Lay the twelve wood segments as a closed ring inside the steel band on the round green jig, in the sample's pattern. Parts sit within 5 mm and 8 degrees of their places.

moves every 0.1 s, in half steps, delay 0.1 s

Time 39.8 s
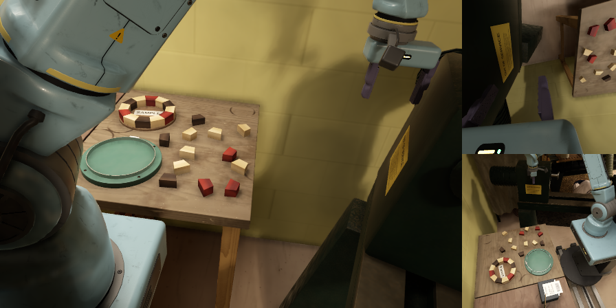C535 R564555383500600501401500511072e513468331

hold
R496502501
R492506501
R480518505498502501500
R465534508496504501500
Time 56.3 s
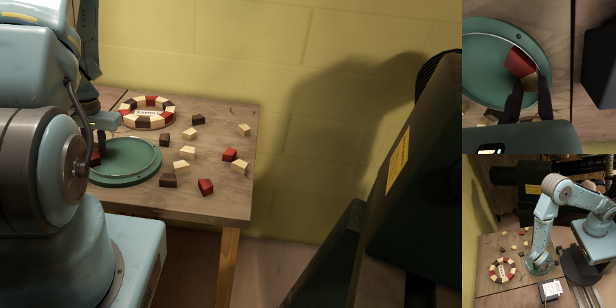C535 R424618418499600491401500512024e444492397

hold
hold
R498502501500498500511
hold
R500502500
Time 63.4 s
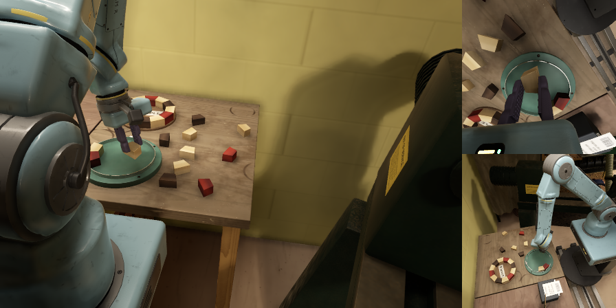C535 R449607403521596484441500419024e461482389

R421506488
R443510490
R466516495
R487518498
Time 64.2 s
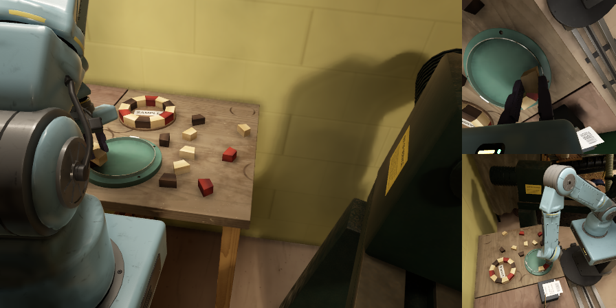C535 R433611400521596484441500419024e449486393

hold
R501508502
R501516502500502500500
R499522503
R497522503
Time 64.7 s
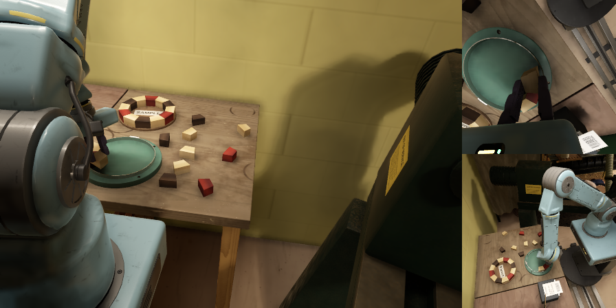C535 R433613400521596484440500420024e448488394

R494520502
R494514500
R496510499
R499508498
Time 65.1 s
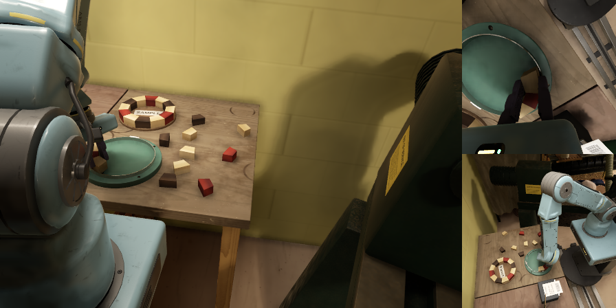C535 R431617401521596484440500420024e446491396

hold
R500502500
hold
hold
R500500500
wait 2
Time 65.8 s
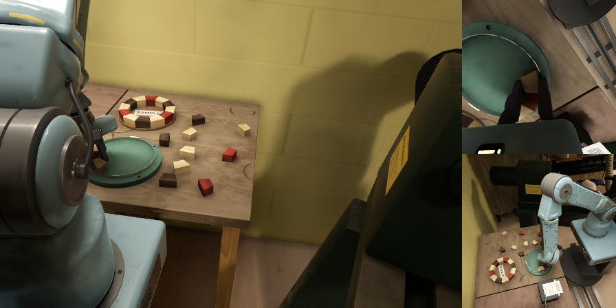C535 R432618401521596484440500420024e445492397

hold
R500500500500500500511
hold
hold
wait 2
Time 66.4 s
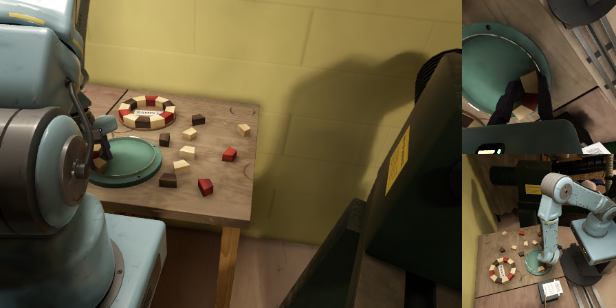C535 R432618401521596484440500420035e445492397

hold
R499492498
R497482499
R499470498
R503462503501498502500
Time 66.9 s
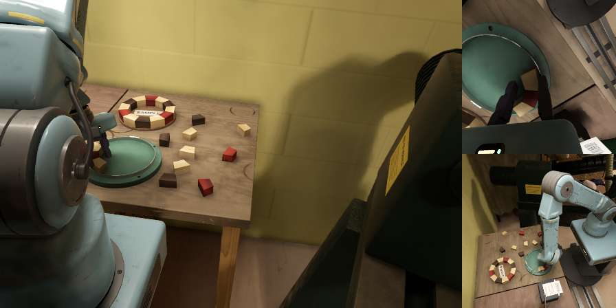C535 R431615400521596484440500420035e446490396

R512472515501492502500
R525488529503486501500
R542498551504476505500
R558498568505468507500
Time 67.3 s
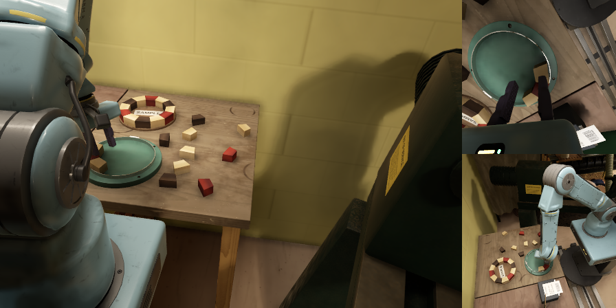C535 R435610405521597487447500415035e450486393

R572500583503462509500
R573502586503458509500
R575500590503456509500
R575500590503458509500
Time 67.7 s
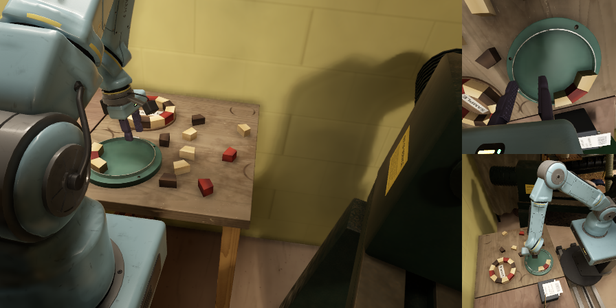C535 R450610423516599495473500404035e464488394

R577500591501458510500
R577500591501456510500
R575500592500456511500e588556503
R578502593500456511500
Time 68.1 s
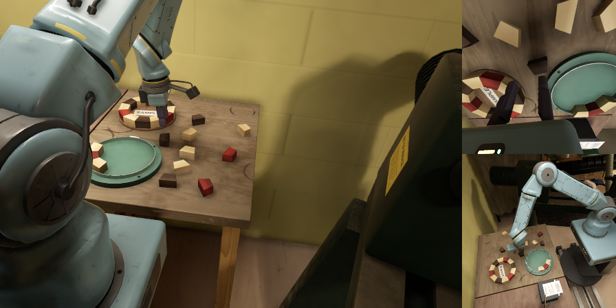C535 R466610442510600500505500400035e482496394

R575502592500458511500
R569502586499460509500
R557508571498466507500
R542514553498474507500
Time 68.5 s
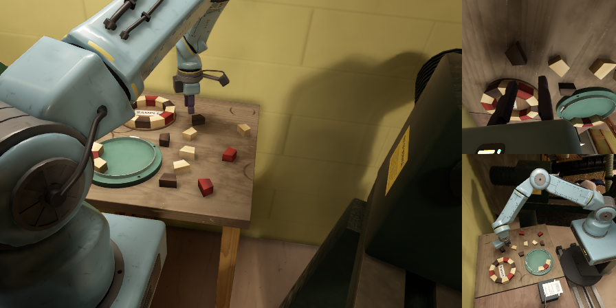C535 R482611461502600501534500406035e496510396

R523518530499484504500
R510520511
R501516504
R501510502
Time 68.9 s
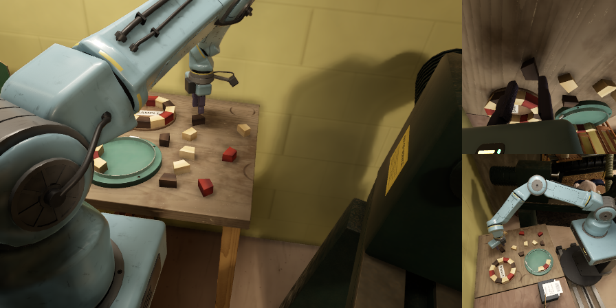C535 R487614467499600500543500410035e499520398

hold
hold
R497510499
R497520499
R498526501
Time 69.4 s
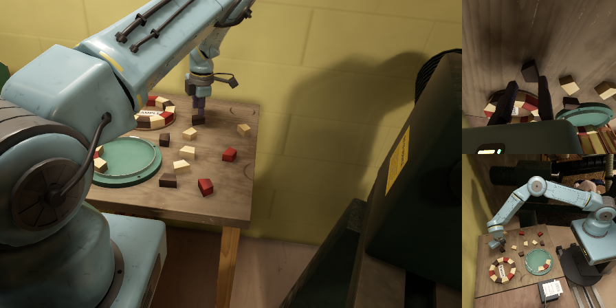C535 R487616467499600500543501410035e498521399

R499526503500502500500
R497520503
R498512505
hold
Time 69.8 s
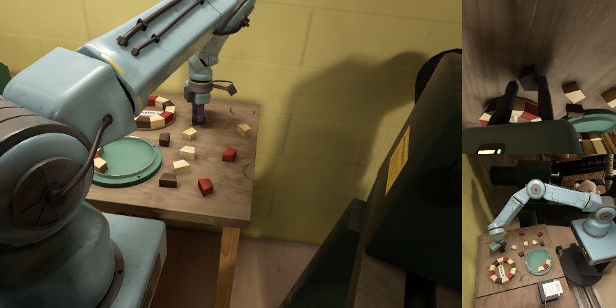C535 R486621467499600500542500409035e498525400

hold
R500500500500500500465
hold
hold
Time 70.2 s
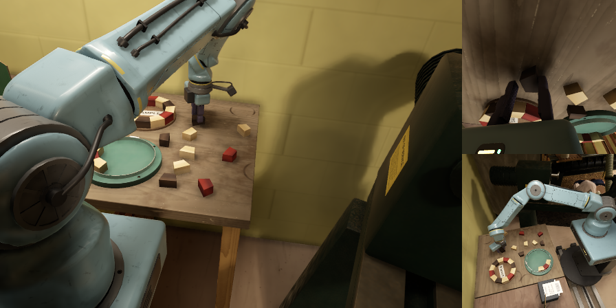C535 R486622468499600500542500409035e498525401

hold
hold
hold
hold
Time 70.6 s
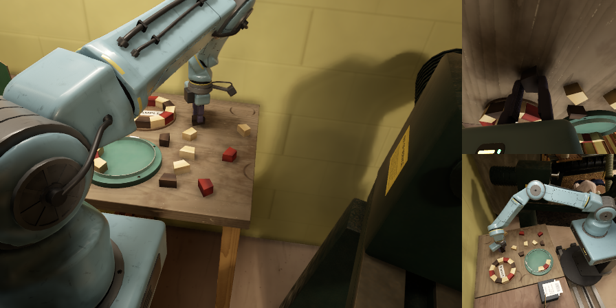C535 R486622468499600500542500409024e498525401

hold
R497492497500502500500
R492482494500508500500
R480460486500524500500
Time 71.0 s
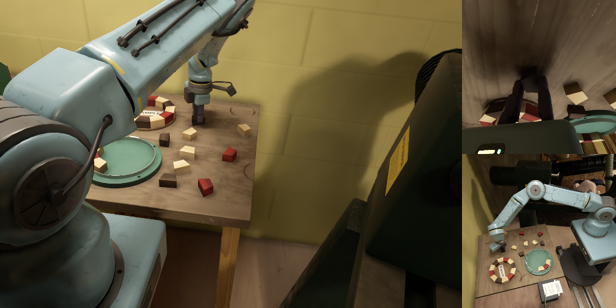C535 R486621467499600500542500409024e498525400

R469442477500538500500
R456440467500554500500e485430482
R450454461500562500500e479436484
R445474460498566501500e471446489
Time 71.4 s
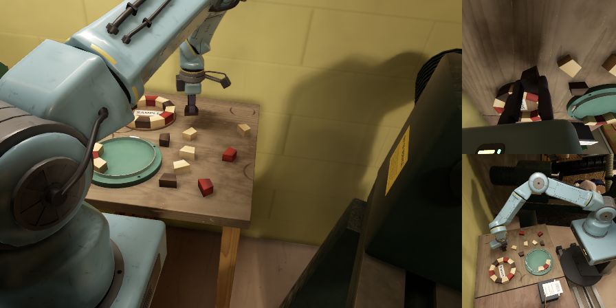C535 R479611463499600501515501401024e495513398

R443488461498568501500e463456496
R443498461500570500500e459462498
R444500463500570500500
R447500464500568500500
